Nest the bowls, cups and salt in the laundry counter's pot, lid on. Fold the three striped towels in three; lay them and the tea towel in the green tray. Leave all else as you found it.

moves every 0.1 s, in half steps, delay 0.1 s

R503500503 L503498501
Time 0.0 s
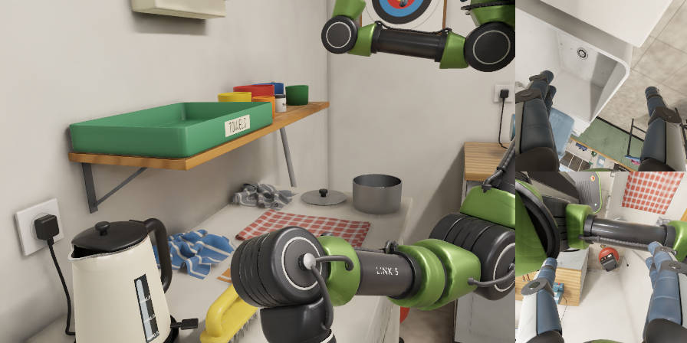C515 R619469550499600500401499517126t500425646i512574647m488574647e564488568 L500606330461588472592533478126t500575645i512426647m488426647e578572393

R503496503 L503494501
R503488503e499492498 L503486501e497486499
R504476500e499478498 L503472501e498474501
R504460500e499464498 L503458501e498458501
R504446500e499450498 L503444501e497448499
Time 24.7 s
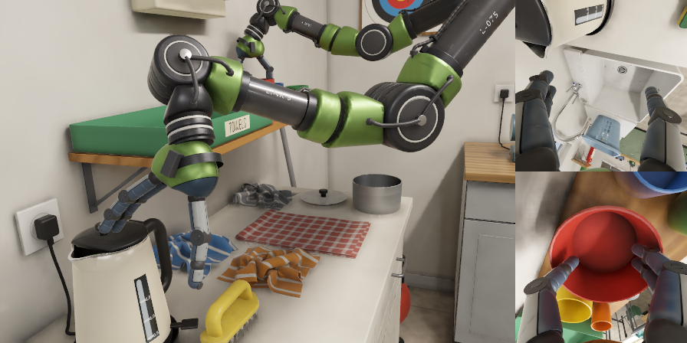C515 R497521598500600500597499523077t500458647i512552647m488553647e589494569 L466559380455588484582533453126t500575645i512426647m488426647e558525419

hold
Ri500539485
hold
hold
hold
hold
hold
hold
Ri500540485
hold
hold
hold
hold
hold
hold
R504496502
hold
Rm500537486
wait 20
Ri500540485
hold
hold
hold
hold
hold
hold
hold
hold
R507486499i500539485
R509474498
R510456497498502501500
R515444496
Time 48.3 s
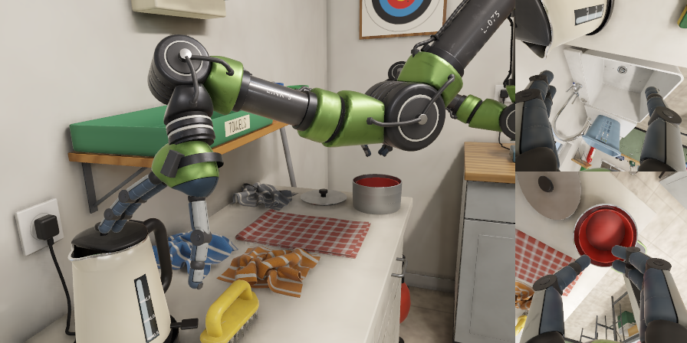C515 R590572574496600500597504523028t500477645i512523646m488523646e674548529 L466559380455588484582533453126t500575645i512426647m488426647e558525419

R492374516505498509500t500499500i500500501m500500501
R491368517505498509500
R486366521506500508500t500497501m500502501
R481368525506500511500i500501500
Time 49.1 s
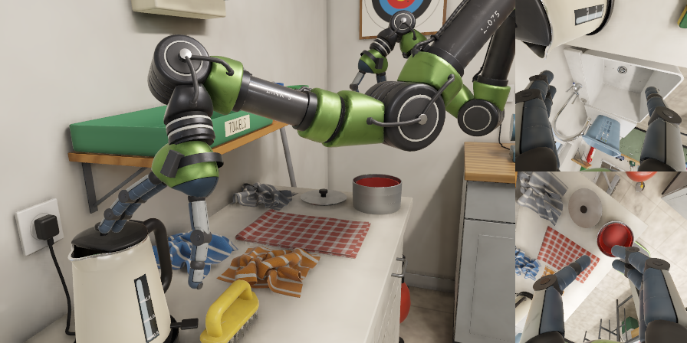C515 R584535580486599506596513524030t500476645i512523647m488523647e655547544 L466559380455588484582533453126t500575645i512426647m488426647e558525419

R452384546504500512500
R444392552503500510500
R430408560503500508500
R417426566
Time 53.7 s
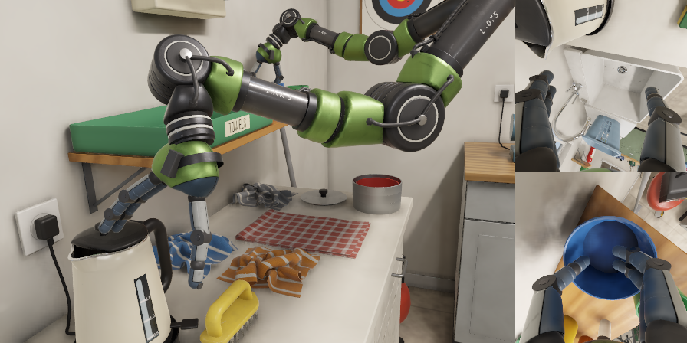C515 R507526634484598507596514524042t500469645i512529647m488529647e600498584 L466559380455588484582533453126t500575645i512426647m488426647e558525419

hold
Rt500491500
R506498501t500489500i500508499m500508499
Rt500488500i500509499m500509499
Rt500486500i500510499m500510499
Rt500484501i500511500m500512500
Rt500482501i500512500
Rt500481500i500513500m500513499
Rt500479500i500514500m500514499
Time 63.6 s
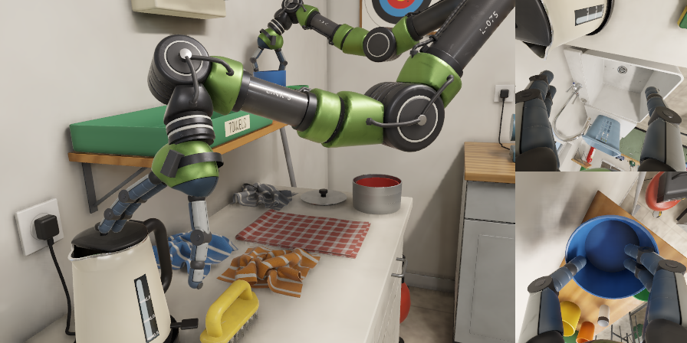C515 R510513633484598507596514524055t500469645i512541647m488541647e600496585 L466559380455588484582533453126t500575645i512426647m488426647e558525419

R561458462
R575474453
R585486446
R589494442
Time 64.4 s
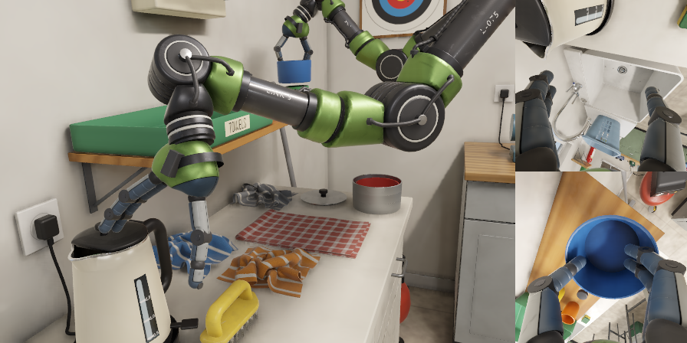C515 R532507617483598508596515524055t500469645i512541647m488541647e608512580 L466559380455588484582533453126t500575645i512426647m488426647e558525419

R591502438500500500500m500528495
R593504440501500502500
R593506440500500503500
R594508438501500504500
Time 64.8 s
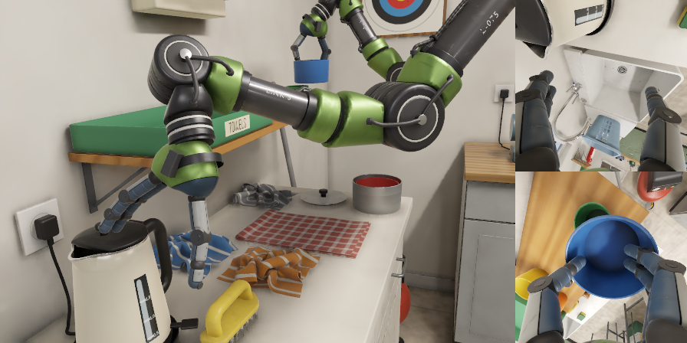C515 R545507607482598508596515524055t500469645i512541647m488541647e614521575 L466559380455588484582533453126t500575645i512426647m488426647e558525419

R594510438501500504500
R593510440502500506500
R593512440
R591516441501500504500
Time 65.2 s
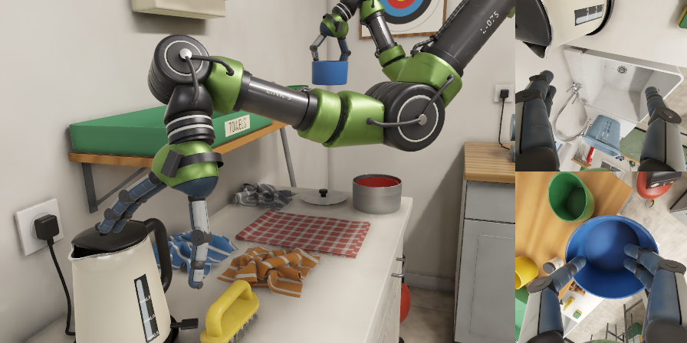C515 R559509598479597510595518524055t500469645i512541647m488541647e622530569 L466559380455588484582533453126t500575645i512426647m488426647e558525419

R588524441m500527495
R582538446
R573554450
R562572459
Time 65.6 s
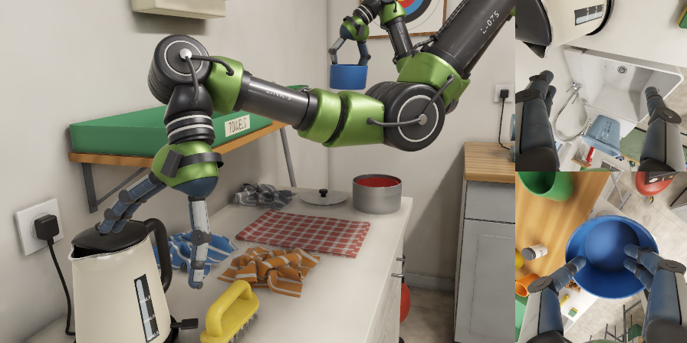C515 R571513588478597510595519525055t500469645i512541647m488541647e632537562 L466559380455588484582533453126t500575645i512426647m488426647e558525419

R552584466499500496500
R545592470498500494500i500523497
R540594473497500492500
R539596475497500492500
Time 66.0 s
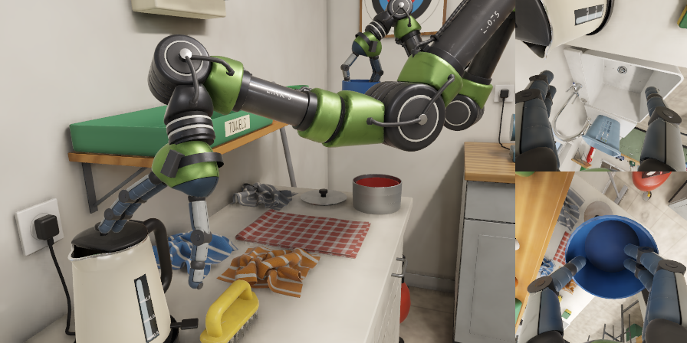C515 R580528582480598509595517524055t500469645i512541647m488541647e648546549 L466559380455588484582533453126t500575645i512426647m488426647e558525419

R537596476
R534596478496500495500
R531596481
R526596482499500496500t500489498i500503499m500505499
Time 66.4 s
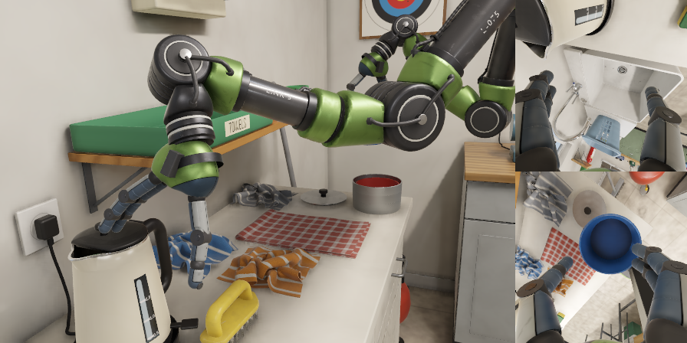C515 R584543578483598507596515524112t500432642i512560645m488563644e662548539 L466559380455588484582533453126t500575645i512426647m488426647e558525419

R523596484t500520503i500485502m500483503
R517594486t500527504i500481502m500477503
R516592488t500521502i500485501m500482502
R514590489m500490501
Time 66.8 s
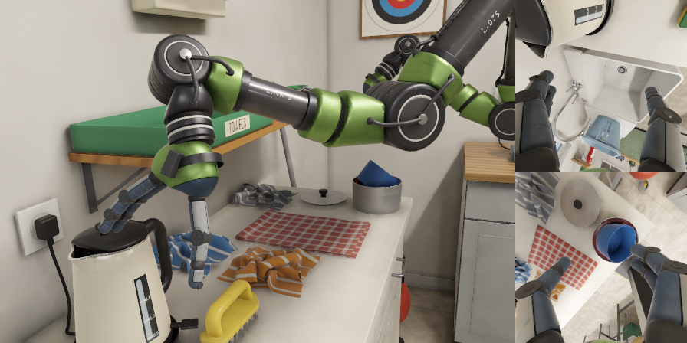C515 R587556576484598507596514524079t500450645i512547646m488548646e670549532 L466559380455588484582533453126t500575645i512426647m488426647e558525419

R514590489t500505500
R513590487
R513590487
R510582490
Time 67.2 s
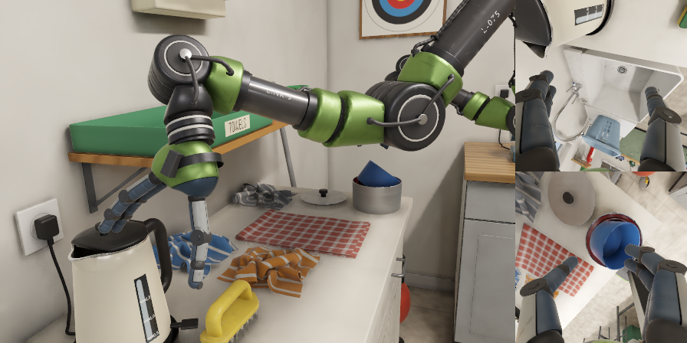C515 R588570574484598507596514524067t500458645i512542646m488541647e678548526 L466559380455588484582533453126t500575645i512426647m488426647e558525419

R509566493
R509544495
R506524498
hold
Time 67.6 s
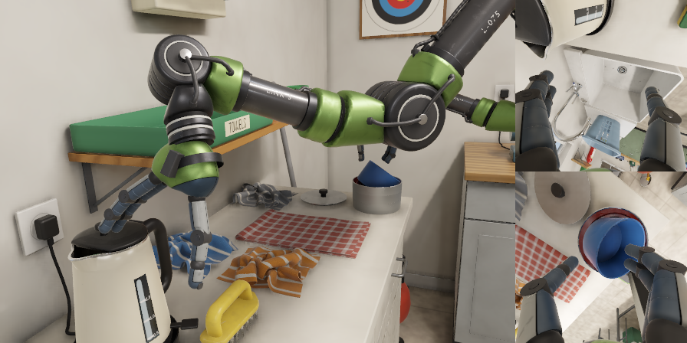C515 R589580573484598507596514524066t500458645i512542646m488541647e683547522 L466559380455588484582533453126t500575645i512426647m488426647e558525419

hold
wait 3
R503500500497502505500t500505500i500495500m500495500
R501500502495504509500t500512500i500488500m500488500
R502500503492506516500t500512500i500488500m500488500
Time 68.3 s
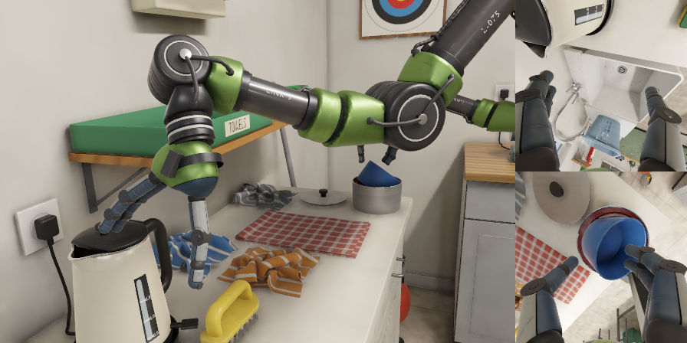C515 R589581572483598507596515524062t500460645i512540646m488539647e683546522 L466559380455588484582533453126t500575645i512426647m488426647e558525419

R501500502490506520500t500512500i500488500m500488500
R502502503489508524500t500511500i500488500m500488500
R500502503488508527500t500504499i500497500m500496499
R500502503488510527500t500513496i500490498m500489497
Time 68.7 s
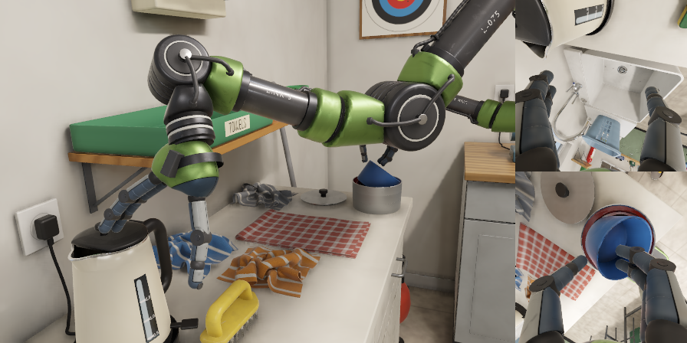C515 R589581573473596503595526519034t500474645i512525646m488525647e685545518 L466559380455588484582533453126t500575645i512426647m488426647e558525419

R500502503488510527500t500501500i500499500m500499500
R500502503487510526500t500511497i500491498m500491498
R500504503487510526500t500498502i500500501m500501501
R498506501490510526500t500506499i500495499m500495499
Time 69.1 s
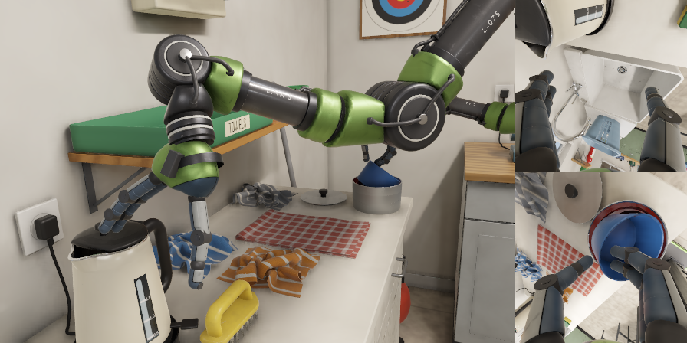C515 R588581573459591499591540512021t500482643i512520645m488519645e687544513 L466559380455588484582533453126t500575645i512426647m488426647e558525419

R498510501490508523500t500495502i500502501m500503501
R497510500494506518500
R496510501m500503501
R498508501498502504500
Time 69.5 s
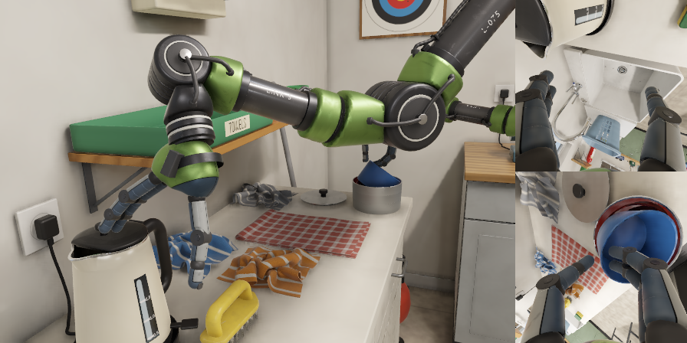C515 R587582573450586496586551507022t500480645i512520646m488519646e687544511 L466559380455588484582533453126t500575645i512426647m488426647e558525419

hold
R501502502
hold
hold
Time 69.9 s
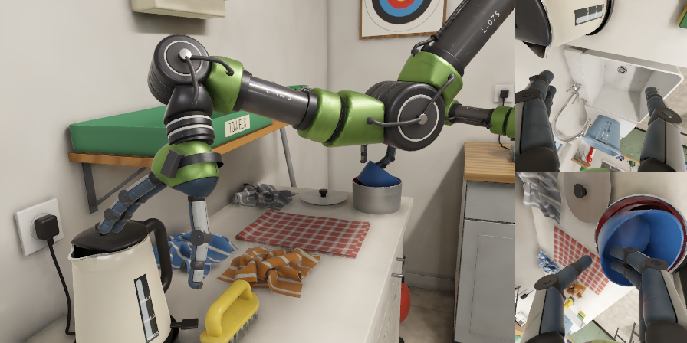C515 R586583573448585496585552506026t500478645i512521646m488521646e687544511 L466559380455588484582533453126t500575645i512426647m488426647e558525419

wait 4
R501500502
hold
hold
hold
Rt500504500i500497500m500497500
Ri500496500m500496500
Rt500504500m500496500
Rt500504500i500496500m500496500
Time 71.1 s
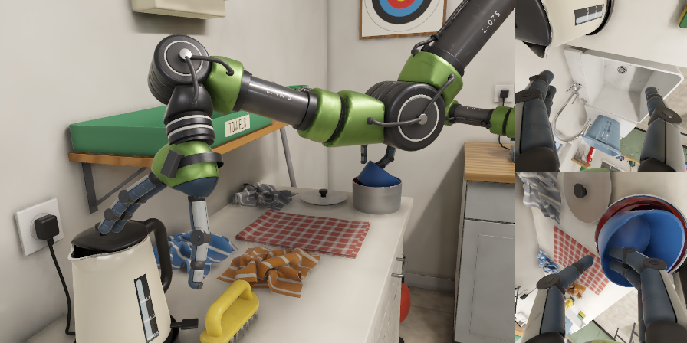C515 R586583573448585496585552506018t500482645i512517646m488517646e687544511 L466559380455588484582533453126t500575645i512426647m488426647e558525419

Rt500504500i500496500m500496500
Rt500504500i500496500m500496500
Rt500504500i500496500m500496500
Rt500504500i500496500m500496500
Rt500504500i500496500m500496500
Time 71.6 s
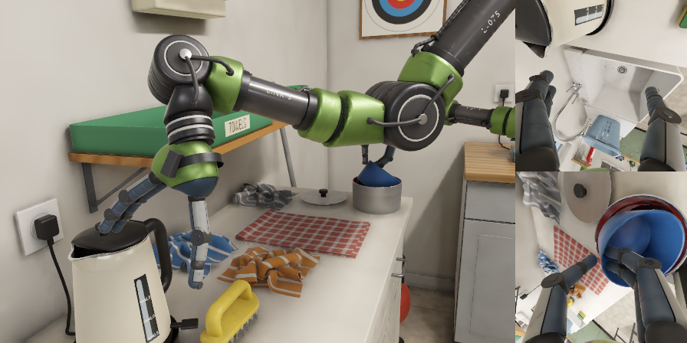C515 R586583573448585496585552506008t500487645i512512646m488512646e687544511 L466559380455588484582533453126t500575645i512426647m488426647e558525419

Rt500504500i500496500m500496500
Rt500504500i500495500m500495500
Rt500504500i500498500m500495500
Rt500505498i500496498m500496498
Rt500515492i500488494m500488494
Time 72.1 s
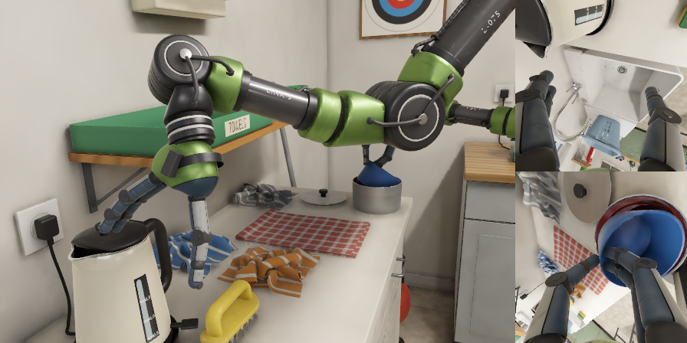C515 R586583573448585496585552506002t500490646i512510647m488509647e687544511 L466559380455588484582533453126t500575645i512426647m488426647e558525419

Rt500524484i500480489m500481489
Rt500526483i500479488m500479488
Rt500525485i500478489m500478489
hold
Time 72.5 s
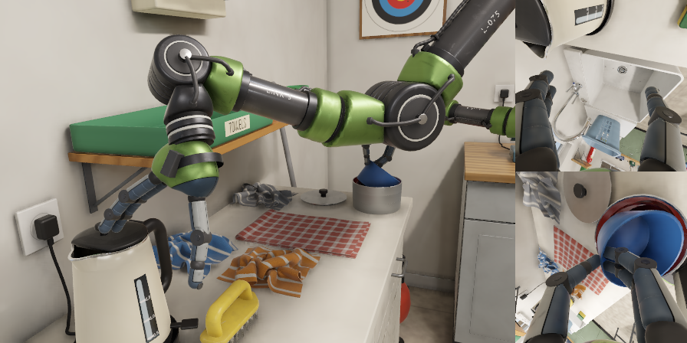C515 R586583573448585496585552506000t500493644i512509646m488508646e687544511 L466559380455588484582533453126t500575645i512426647m488426647e558525419

Rt500524486
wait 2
R503498500500500497500
R500496500501498492500
R499496498503496485500
R495494497505494481500
R492496496507494477500
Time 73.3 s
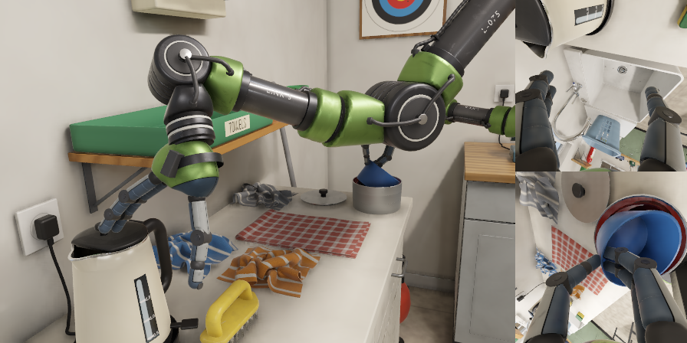C515 R586583573451587496587549507000t500493644i512509646m488508646e687544512 L466559380455588484582533453126t500575645i512426647m488426647e558525419

R492496496506494475500
R489500496506494475500
R489502496506494475500
R488504494506492475500
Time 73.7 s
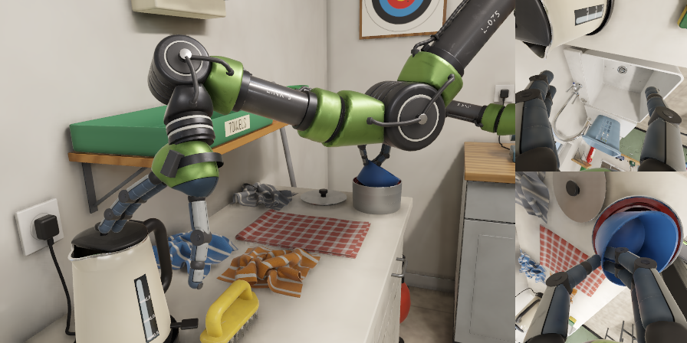C515 R584583572465594498593535512000t500493644i512509646m488508646e685546519 L466559380455588484582533453126t500575645i512426647m488426647e558525419

R489504496506492475500
R489506496506490475500
R489508496505490473500
R488508494504490476500
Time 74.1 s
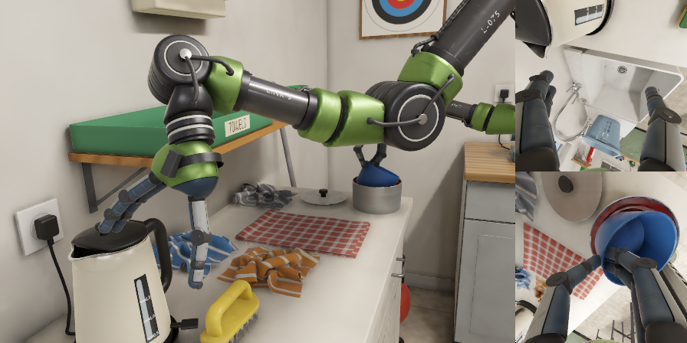C515 R582584571476597499596524516000t500493644i512509646m488508646e682547523 L466559380455588484582533453126t500575645i512426647m488426647e558525419

R488510494504490476500
R491510495504492476500
R491512495503492475500
R492514496503492475500
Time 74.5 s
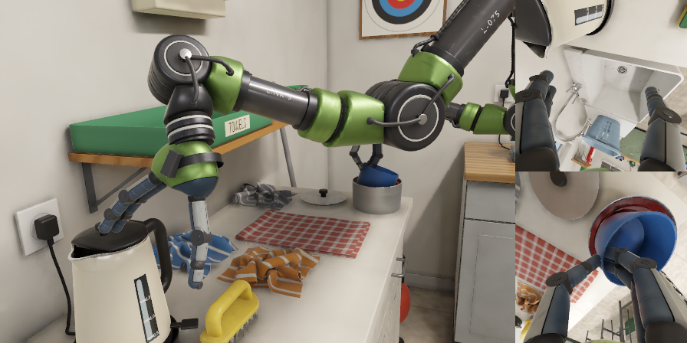C515 R580586570489599500597510522000t500493644i512509646m488508646e676548529 L466559380455588484582533453126t500575645i512426647m488426647e558525419

R492516496502492473500
R490516497503494475500
R493516498503494478500
R496518498t500523487i500477488m500478488
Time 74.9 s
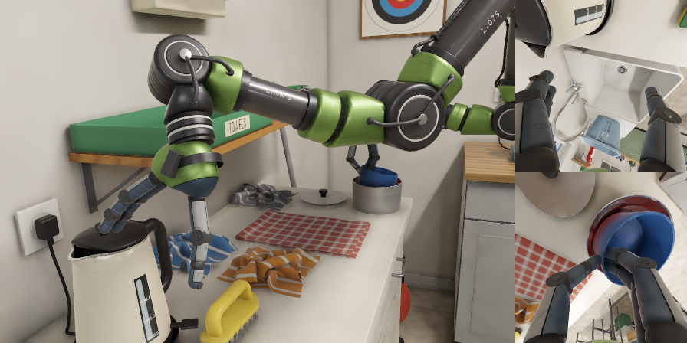C515 R579589569505600502596495526000t500493644i512509646m488508646e668549534 L466559380455588484582533453126t500575645i512426647m488426647e558525419

R500520500
R503520500
R503516500
hold
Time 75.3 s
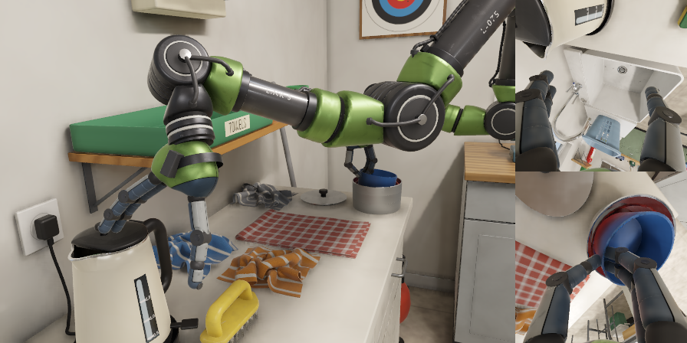C515 R578592569510600502596490527000t500493644i512509646m488508646e667549534 L466559380455588484582533453126t500575645i512426647m488426647e558525419

hold
hold
hold
R503502500
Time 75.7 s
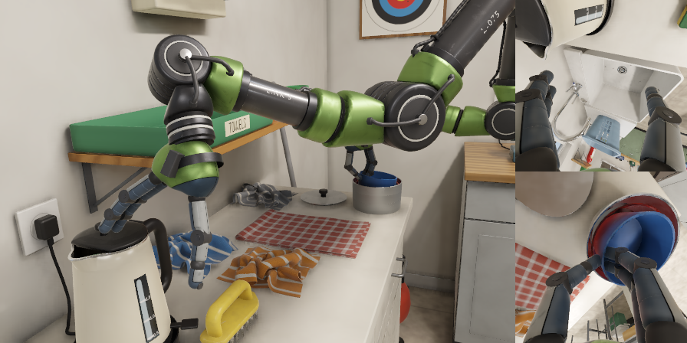C515 R578593569510600502596490527000t500493644i512509646m488508646e667549534 L466559380455588484582533453126t500575645i512426647m488426647e558525419

R503506500
R503510500
R503510500
R503508500
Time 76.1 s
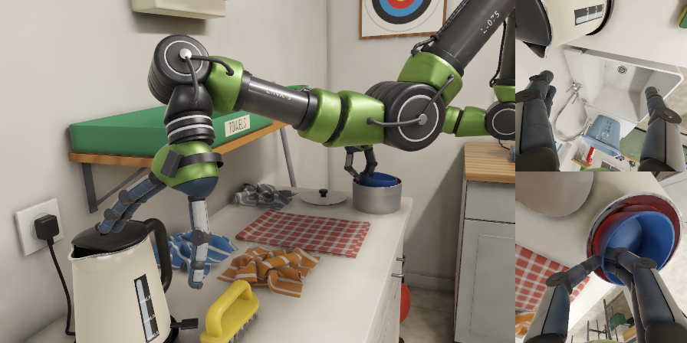C515 R578594569510600502596490527000t500493644i512509646m488508646e667549534 L466559380455588484582533453126t500575645i512426647m488426647e558525419

hold
hold
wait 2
Rt500512495i500488495m500488495
Rt500499500i500499500m500499500
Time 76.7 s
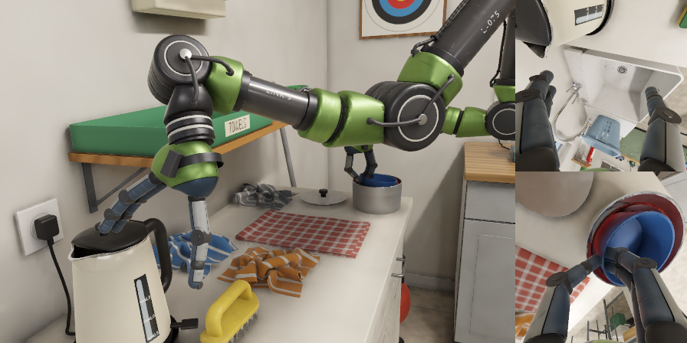C515 R578595569510600502596490527000t500493644i512509646m488508646e667549534 L466559380455588484582533453126t500575645i512426647m488426647e558525419

Rt500499500i500501500m500501500
Rt500498500i500503500m500503500
Rt500497499i500504499m500504499
Rt500494500i500506499m500506499
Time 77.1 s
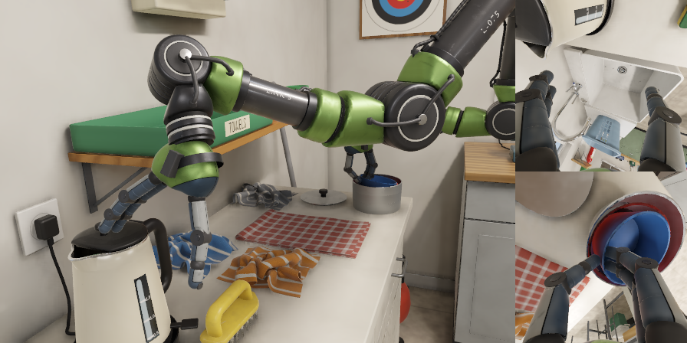C515 R578595569510600502596490527004t500490644i512512647m488511647e667549534 L466559380455588484582533453126t500575645i512426647m488426647e558525419

Rt500493501i500505500
Rm500504500
Rt500496501
Rt500496501
Rt500495501
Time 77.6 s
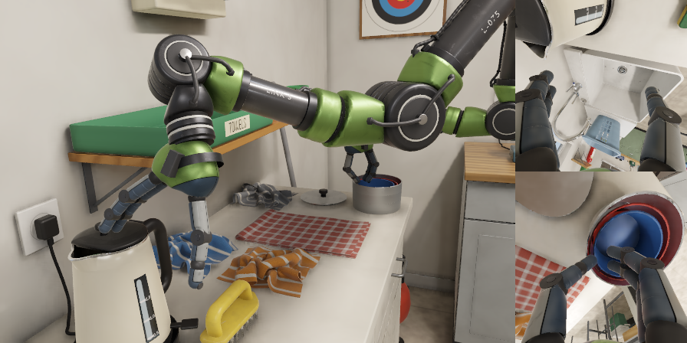C515 R579595569510600502596490527015t500484645i512517647m488516646e667549534 L466559380455588484582533453126t500575645i512426647m488426647e558525419

R501500502t500495502
Rt500494502
hold
Rt500494502
Rt500493502
hold
R501496502t500483501i500508500m500509500
R501484502t500472500i500517500m500517500
R501470502t500461498i500524500m500524500
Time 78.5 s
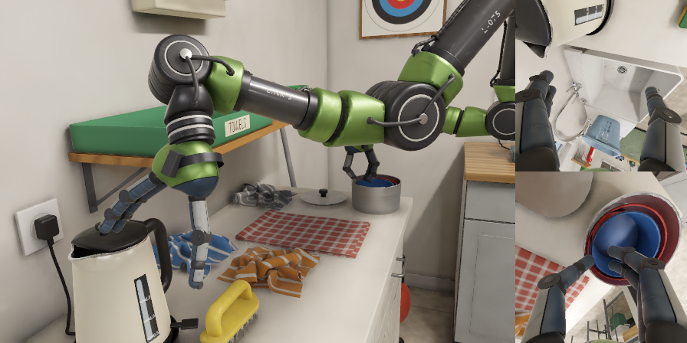C515 R579595569510600502596490527025t500478645i512520647m488520646e667549534 L466559380455588484582533453126t500575645i512426647m488426647e558525419

R503452500t500457495i500528500m500528501
R510442503498502501500t500466496i500529500m500529501
R518438506498502507500t500482500i500527500m500526500
R526438510496504511500t500496502m500518499
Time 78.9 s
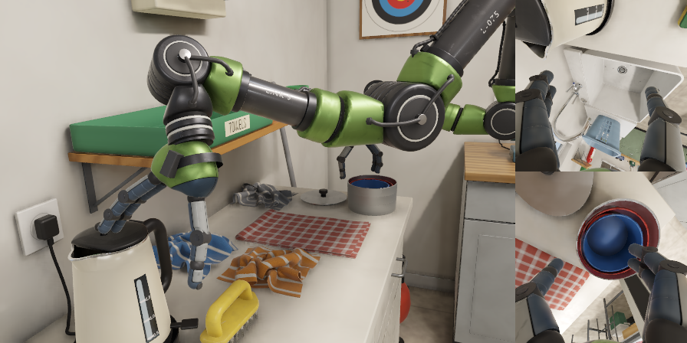C515 R579587569509600502596491527108t500430642i512556647m488555648e667549534 L466559380455588484582533453126t500575645i512426647m488426647e558525419

R533438512496506514500t500503503i500510499m500510499
R530444512496506514500t500504502
R526454510496504511500
R519470508498502507500
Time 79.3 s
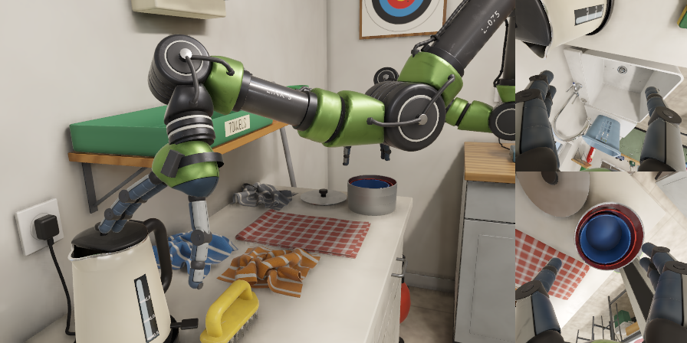C515 R583578571501600500597499524115t500433645i512565647m488565647e670549532 L466559380455588484582533453126t500575645i512426647m488426647e558525419

hold
hold
R504496502
hold
hold
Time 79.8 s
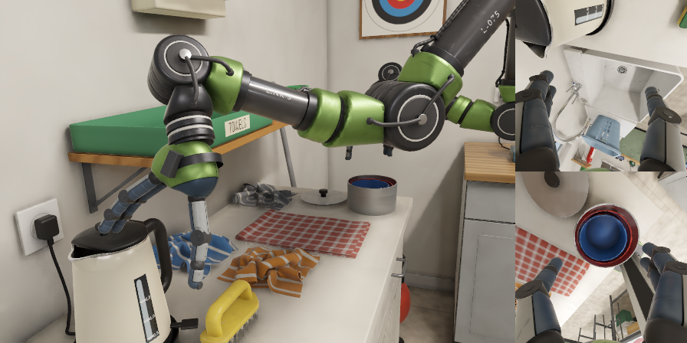C515 R584576571500600499597500524115t500433645i512565647m488565647e670549532 L466559380455588484582533453126t500575645i512426647m488426647e558525419

hold
R501476502501498504500t500498500i500503500m500503500
R500450503502496506500
R497414505505494509500t500498500i500502500
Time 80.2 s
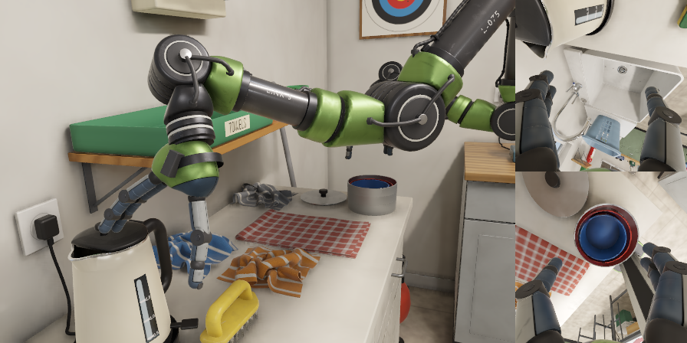C515 R584573571499600500597501525118t500432645i512568646m488567647e670549532 L466559380455588484582533453126t500575645i512426647m488426647e558525419

R494388505505492509500
R490372503506490511500
R485364504507488512500
R477364503508486514500
